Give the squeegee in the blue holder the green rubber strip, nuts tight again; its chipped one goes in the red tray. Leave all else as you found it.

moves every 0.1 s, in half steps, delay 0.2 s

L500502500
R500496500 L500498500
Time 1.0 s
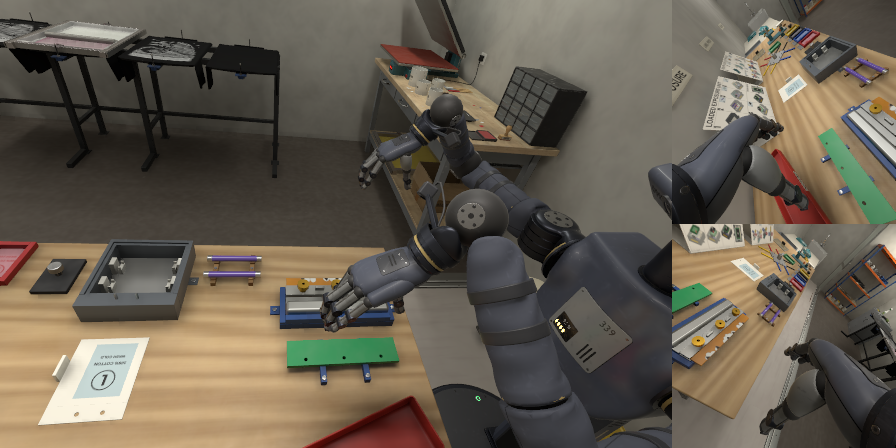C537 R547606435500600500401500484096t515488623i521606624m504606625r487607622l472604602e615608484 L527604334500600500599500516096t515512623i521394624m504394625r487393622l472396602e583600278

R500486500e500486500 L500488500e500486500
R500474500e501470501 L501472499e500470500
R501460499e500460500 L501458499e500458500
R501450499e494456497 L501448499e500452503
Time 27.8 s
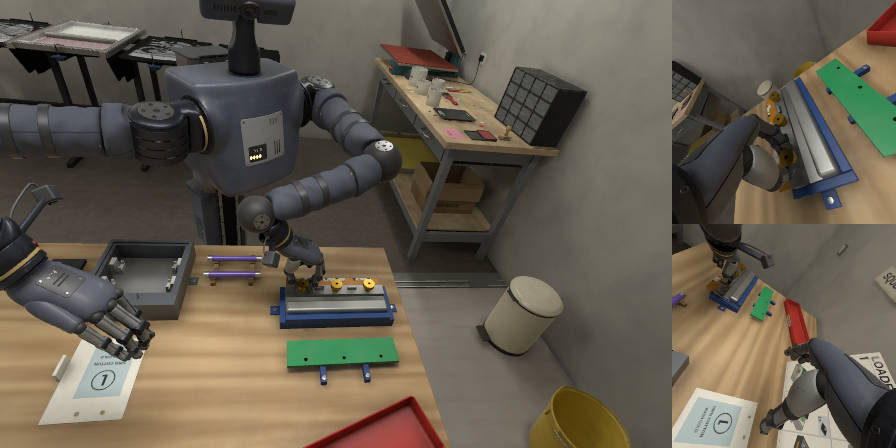C537 R432616323500600500600500493096t515488623i521606624m504606625r487607622l472604602e349571373 L502648383500600499404500472019t514471624i524437625m506438625r490457555l478458550e539585424

Lt503489497i499507498m500504498
L501502499500502500500t500497500i500502500m500501500
L501498499t500501500i500499500m500499500
L501496499500508500500t500502500i500498500m500498500
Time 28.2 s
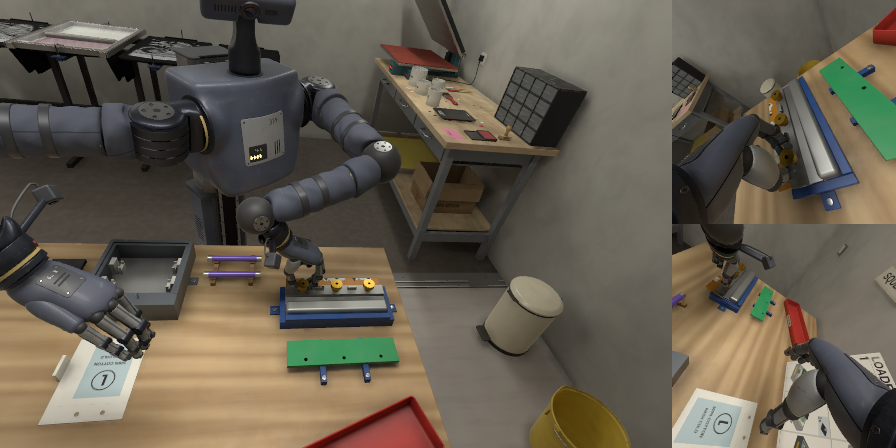C537 R432616323500600500600500493096t515488623i521606624m504606625r487607622l472604602e349571373 L502648383500600500404500471019t515471624i524437626m506437625r490457555l478458550e538586424

L500498500500546500500t500503500i500497500m500496500e519506512
L500500500500590500500t500505500i500494500m500493500r500501501l500500501e540526530
L500500503500610500500i500494500m500493500r500502504l500502504e556534545
L503500503500614500500t501502500r500503505l501503504e567528558
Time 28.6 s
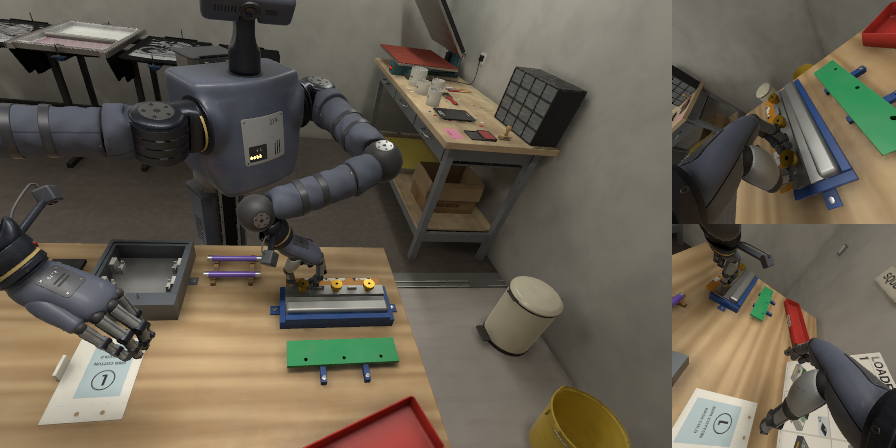C537 R432616323500600500600500493096t515488623i521606624m504606625r487607622l472604602e349571373 L502647383500600500400500494026t514475624i524434626m506434625r490457555l478458550e543587427

L501502501500614500500m500498500r500501506l501501503
L500502500500614500500l500500502e573490571
L500500500499614499500m500501500r500500502l500500502
L501502501500614500500r500500502
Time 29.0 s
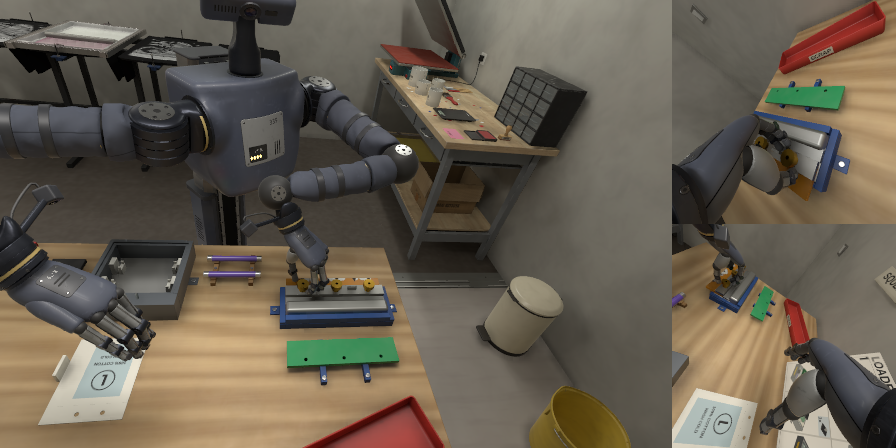C537 R433616323500600500600500493096t515488623i521606624m504606625r487607622l472604602e349571373 L502647383500600500428500570034t515478624i524428626m506428625r490460562l478460555e557589440

L501502501500612500500r500500502l500500502e556456575
L501502501501608501500r500500502
L500500500500594503500r500500502l501500502
L501500499500576503500e512454522
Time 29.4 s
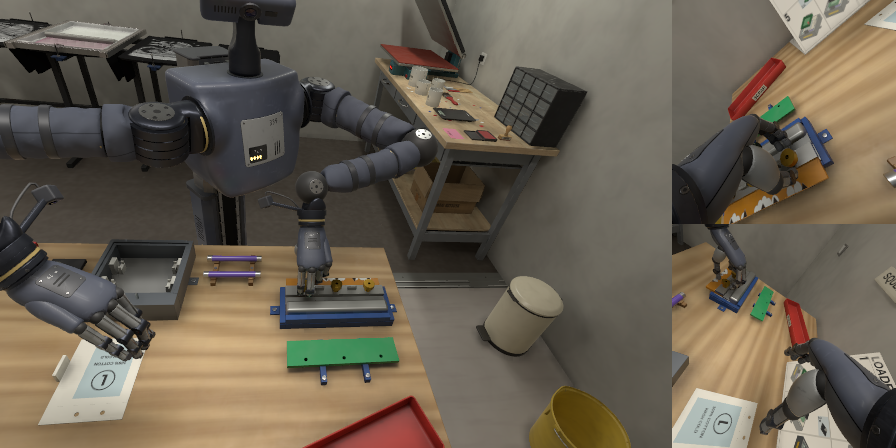C537 R433616323500600500600500493096t515488623i521606624m504606625r487607622l472604602e349572373 L502648384501600500503500600034t515478624i524428626m506429625r490459564l478460557e569582454

L501502499500566503500
L503500497500562500500l500500501
L503500497500562500500
L501500499500560500500e500532497
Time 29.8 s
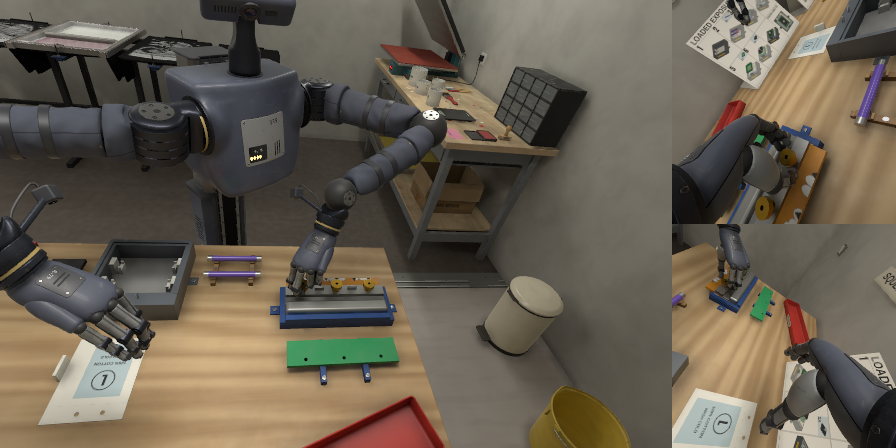C537 R432616323500600500600500493096t515488623i521606624m504606625r487607622l472604602e349571373 L502647384500600500555499583034t515478624i524428626m506429625r490459566l479461559e569573456

L499502499499560501500e500570497
L500502500499572501500e491602492
L501502501500590500500e475600474
L500502503500604500500
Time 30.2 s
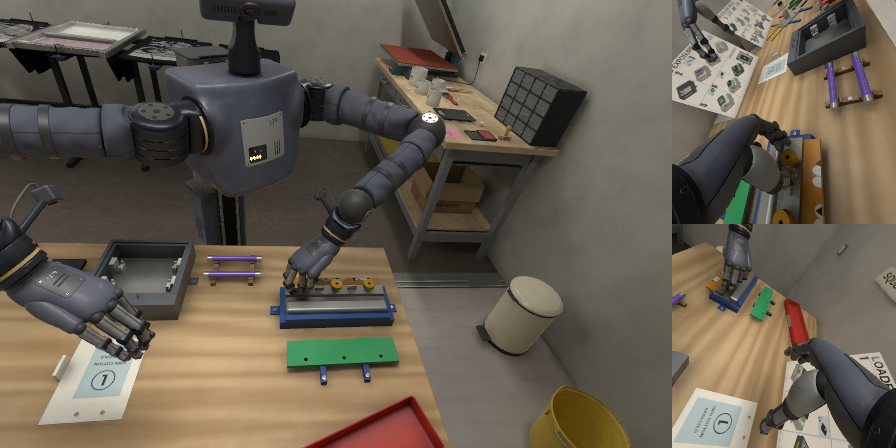C537 R432616323500600500600500493096t515488623i521606624m504606625r487607622l472604602e349571373 L502647383500600500586500551034t515478624i524428626m506429625r490459566l479461559e569585456

L499502499500612500500
L499502499499614499500e437498415
L499502499500614497500
L500502500500616497500
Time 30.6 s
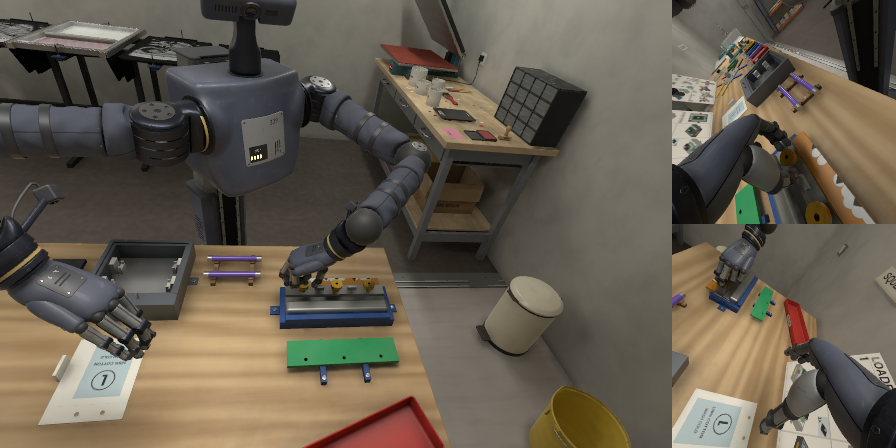C537 R433616323500600500600500493096t515488623i521606624m504606625r487607622l472604602e349571373 L502647383499600500598501478034t515478624i524428626m506429625r490459566l479461559e558594442

L500502500500616497500e424480431
L501502501500614497500
L503500500500614497500e436472451
L501502499498616496500
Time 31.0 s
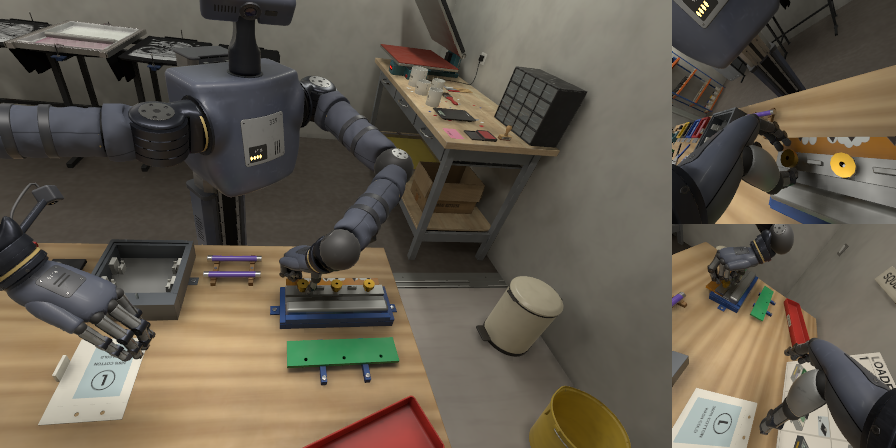C537 R433616323500600500600500493096t515488623i521606624m504606625r487607622l472604602e349571373 L502647383499600500549500413034t515478624i524428626m506429625r490459566l479461559e543591428

L501500499498616496500e460468473
L501502501500594497500t500493500i500509500m500507500
L503504500500552497500t500489500i500512500m500512500
L503506500t500497500i500502499m500502500
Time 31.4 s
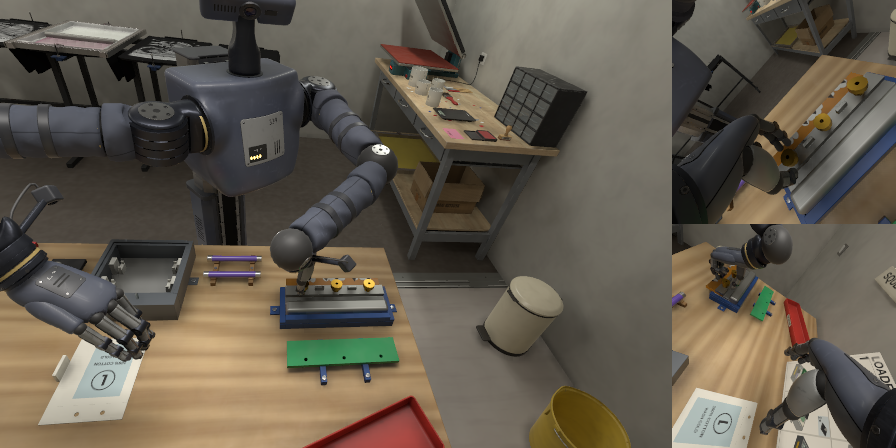C537 R432616323500600500600500493096t515488623i521606624m504606625r487607622l472604602e349571373 L502647383499600500469500405033t515477624i524429626m506429625r490459566l479461559e535585422

L503506500t500496499i499501499m500500499r500500499
L501504499500476500500t501491497i499503498m500501498r500500497l500500498
L500504500500434500500t502487496i499506498m500505498l501500497e510516507
L501502501500400500500r500500497
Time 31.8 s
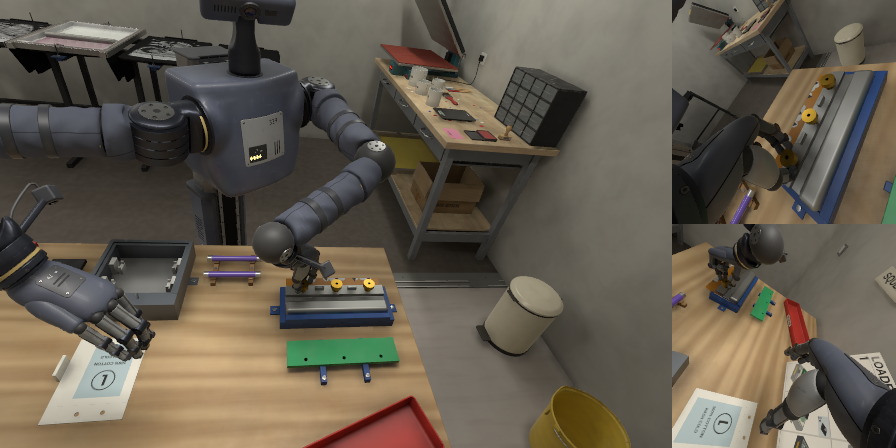C537 R432616323500600500600500493096t515488623i521606624m504606625r487607622l472604602e349571373 L502648383500600500458500409022t514473624i524435625m506435625r490459565l479461559e534586422

L503502503499386501500t502488497i499507498m500505498r500500497l501499498
L503502503499384501500r500500497l501500498e558524541
L501502501500386500500r500500497l500500498
L501502501500386500500t503488497r500500497l500500498e573518563
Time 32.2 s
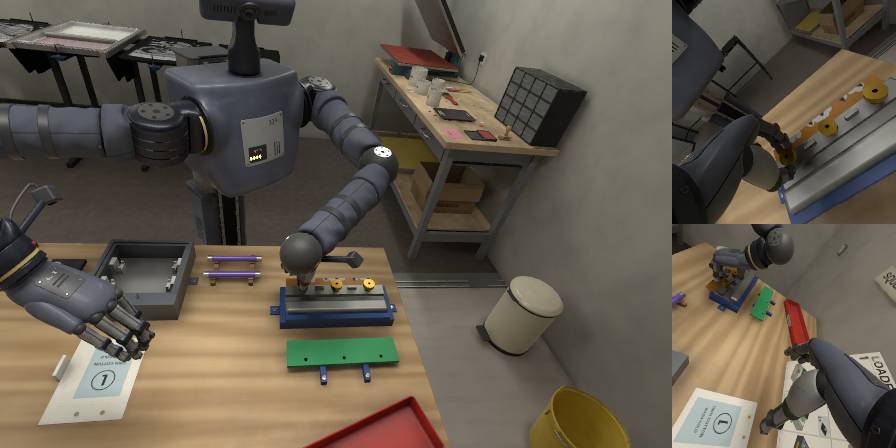C537 R432616323500600500600500493096t515488623i521606624m504606625r487607622l472604602e349571373 L502648383500600500528500404020t514471624i524436625m506436624r490459561l479460556e542591427

L501502501499384501500
L501502501499384501500t504488497r500499498l500499498e576512580
L501502501499386501500
L501502501499390501500e562492580
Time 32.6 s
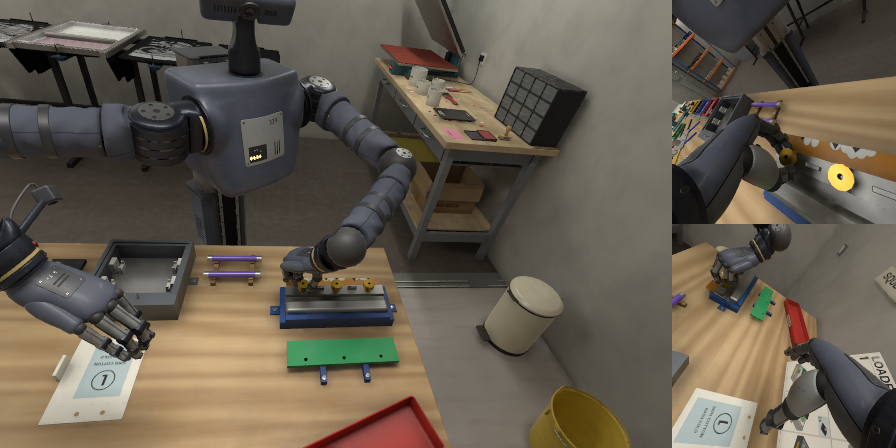C537 R432616323500600500600500493096t515488623i521606624m504606625r487607622l472604602e349571373 L502648383501600500590499456020t513471624i524436625m507436624r490460558l479460553e557594441

L500502500499396501500r499499499l500499499
L500502500497402500500e540458554
L501502501497412500500
L500502503499422501500t502488497m499504499r500499499l500500499
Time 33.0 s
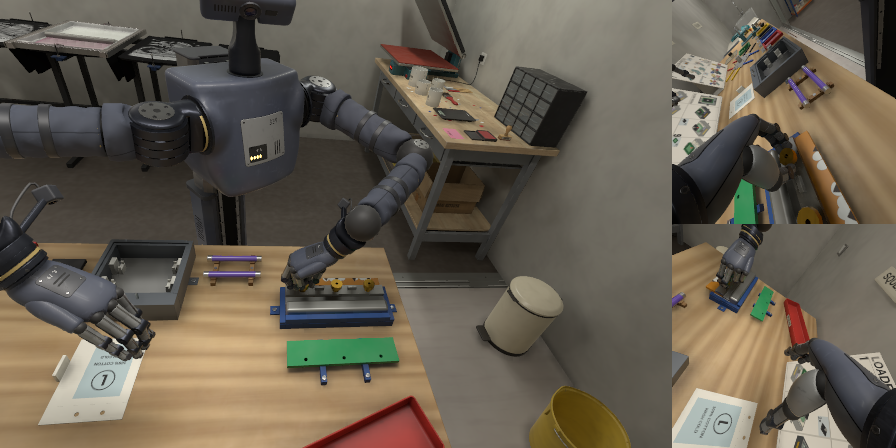C537 R432616323500600500600500493096t515488623i521606624m504606625r487607622l472604602e349571373 L502648383500600501594499533019t515471624i524436625m507436624r490458557l478459552e568590455

L499502501500426500500e512496522
L499502501500424500500e502546518
L499504501500418500500
L500504500500410500500
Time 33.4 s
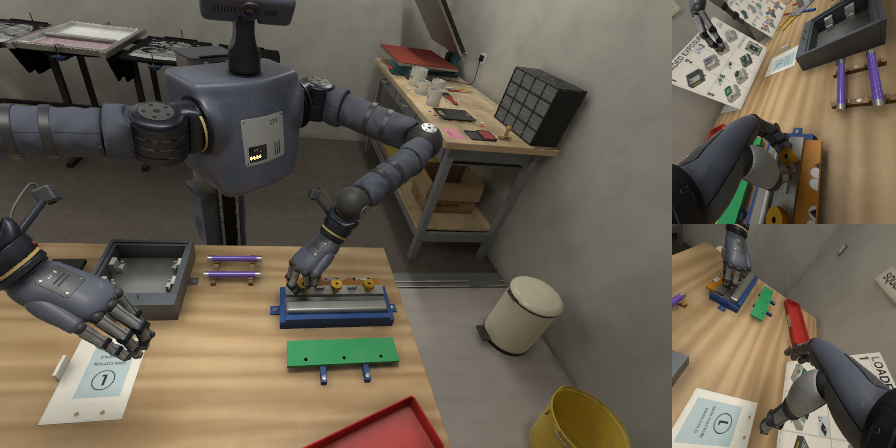C537 R432616323500600500600500493096t515488623i521606624m504606625r487607622l472604602e349571373 L502648383501600500562499579019t514471624i524436625m506436624r490457556l478458551e571589460

L499502499500398500500
L499502499500388500500
L500502497500384500500
L501502499500384500500e430544420
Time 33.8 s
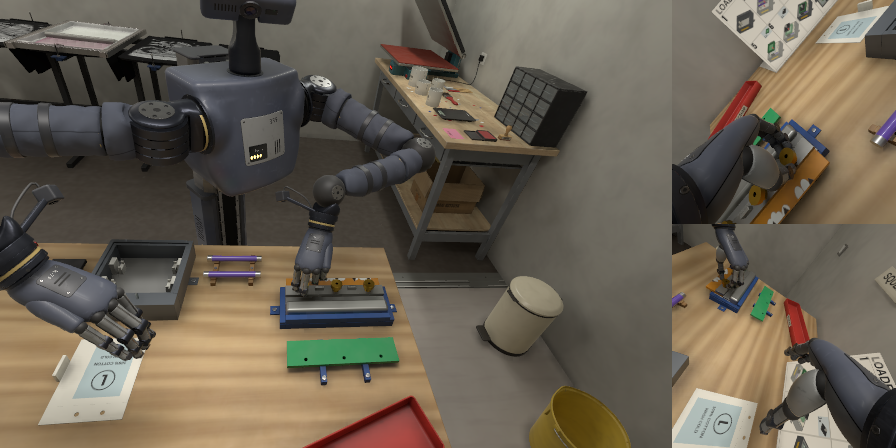C537 R432616323500600500600500493096t515488623i521606624m504606625r487607622l472604602e349571373 L502648384500600500498500600019t514470624i524436625m506436624r490457556l478458551e566599455

L500502500501384499500e425516413
L500504500503386497500e425490413
L500504500503392497500e435440414
L500502500501396499500e443406421
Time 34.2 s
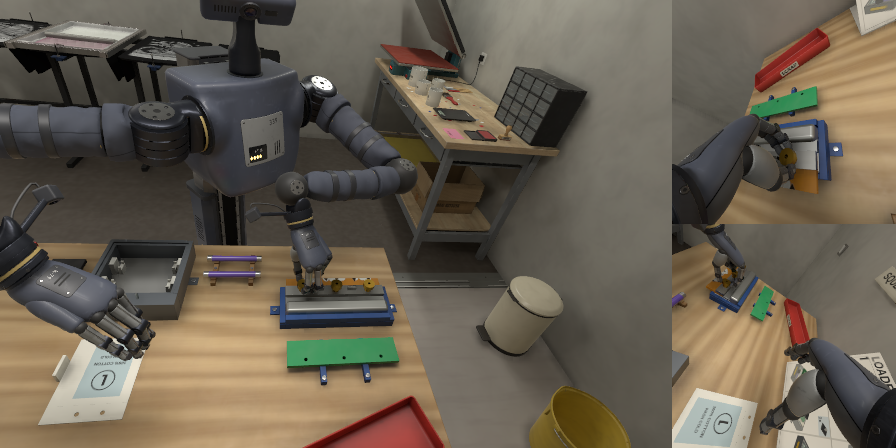C537 R432616323500600500600500493096t515488623i521606624m504606625r487607622l472604602e349571373 L502648383498600499432499573019t514471624i524436625m506436624r490457556l478458551e555605443

L503502500501392499500e440406432
L503502500503392500500e443430449
L501502501503426500500e464462471
L501502501503470500500
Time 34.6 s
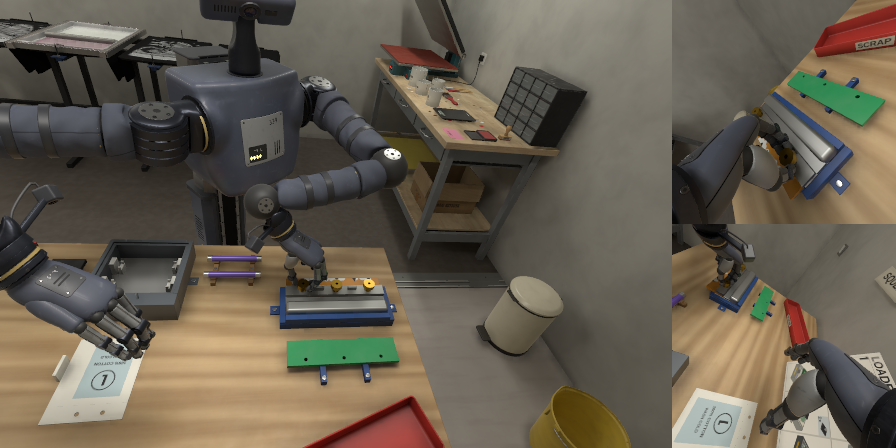C537 R432616323500600500600500493096t515488623i521606624m504606625r487607622l472604602e349571373 L502648383500600498400500504019t514471624i524436625m506436624r490457556l478458551e543590427

L501502501503494500500
hold
Lt503490498i499505499m500503499
Lt501496500i500502500m500501500
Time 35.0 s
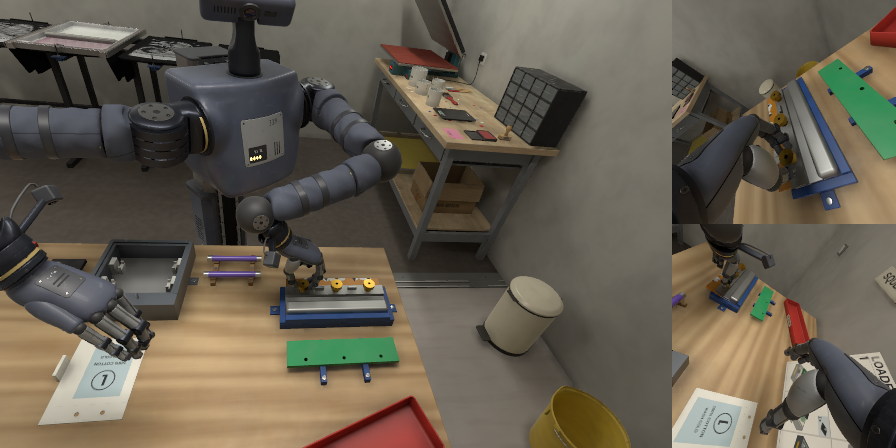C537 R432616323500600500600500493096t515488623i521606624m504606625r487607622l472604602e349572373 L502648383500600499404500472019t514471624i524436625m506437624r490457556l478458551e538585424

Lt500501500i500499500m500499500
L501500501501502501500t500502500i500498500m500498500
L501498501501506501500t500503500i500497500m500497500
L501498501501542501500t500503500i500496500m500495500e520508514
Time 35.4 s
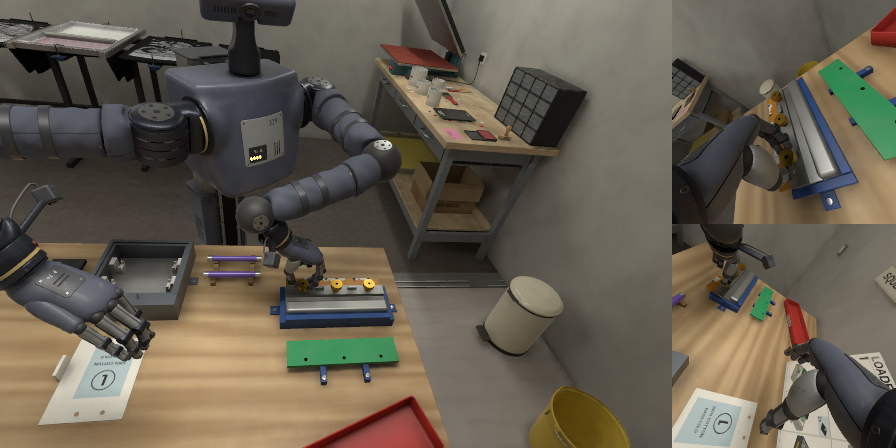C537 R432616323500600500600500493096t515488623i521606624m504606625r487607622l472604602e349572373 L502648383500600499404500472023t513473624i524435625m506435624r490457556l478458551e538585424

L500500500500586500500t500503500e540528530
L500502503500610500500t501502500i500498500r500501502l500501501e556536545
L500502503500614500500t501502500i500498500m500498501r500503503l501503503e567534558
L501500501499614499500t501501500i500498500r500502506l501502505e570508563
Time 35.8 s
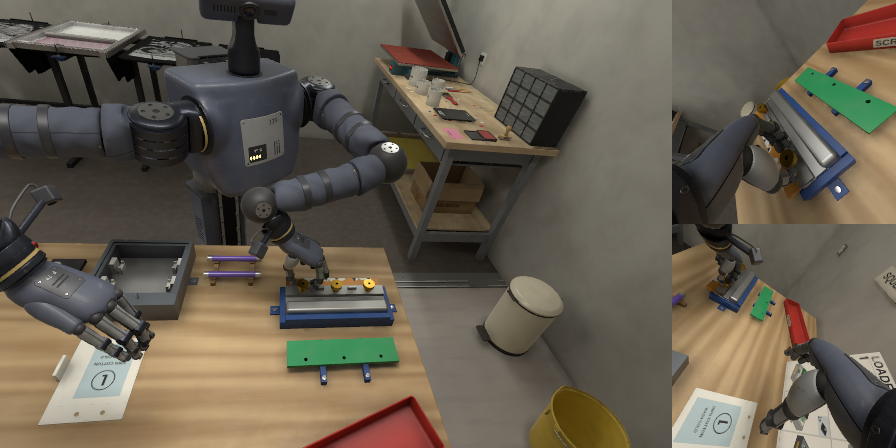C537 R432616323500600500600500493096t515488623i521606624m504606625r487607622l472604602e349571373 L502647383500600500401500513030t513476624i524431625m506431624r490457556l478458551e543587427

L500500500499614499500t501501500r500501504e573492571
L500502500500614500500m501499500r500500503
L500502500500614500500r500500502l500500502
L501502501500612500500r500500502e557456576
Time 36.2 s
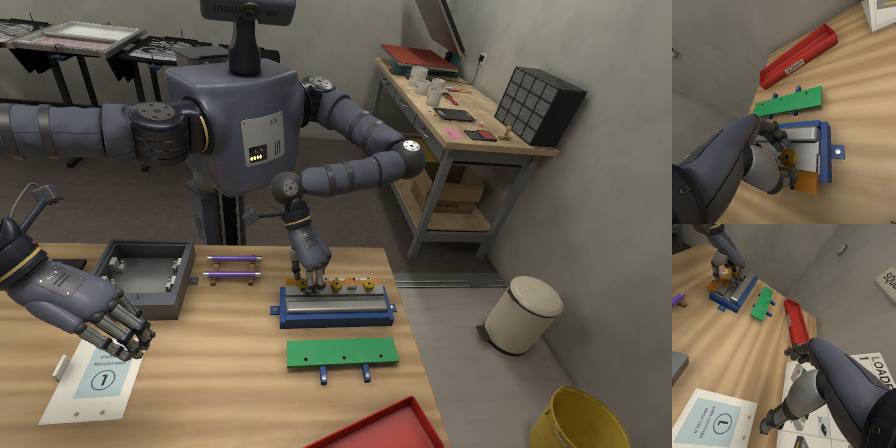C537 R432616323500600500600500493096t515488623i521606624m504606625r487607622l472604602e349571373 L502647383500600500443500582033t515477624i524429625m506429625r490460562l478461556e557590440

L501502501501608501500r500500502l500500502
L501500499500594503500r500500502
L501500499500578503500r500500502l501500502
L501500499499568501500e500448503
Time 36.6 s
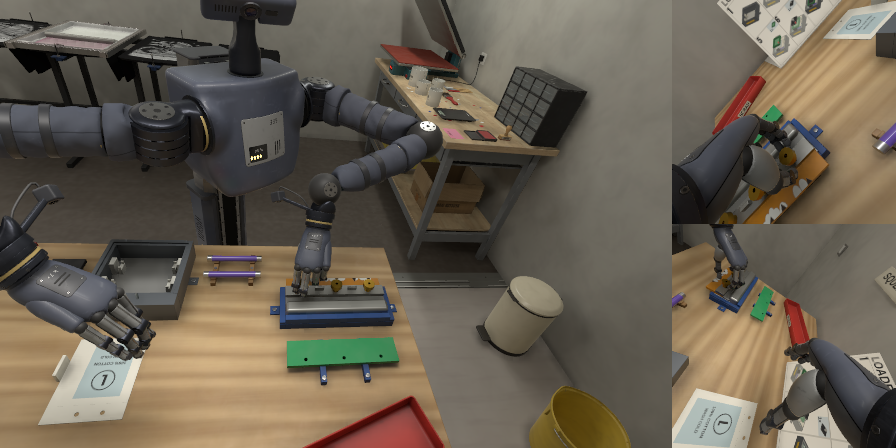C537 R433616323500600500600500493096t515488623i521606624m504606625r487607622l472604602e349571373 L502647384501600501520499598033t515478624i524429625m507429625r490460564l478461558e569582454

Re500502500 L501500499499562501500r500500501
L503500497500560500500e496492493
L503502497500560500500e501546501
L501500499500560500500e501580501
